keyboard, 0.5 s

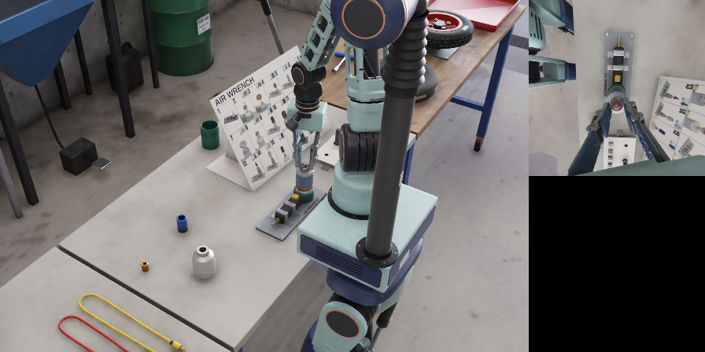R 105 1064 1380, 0 100 0, -96 0 29, 27. Base. Camera 2029, -1 63 78, 100 1 0

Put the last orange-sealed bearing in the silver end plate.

> d1 f8 x27
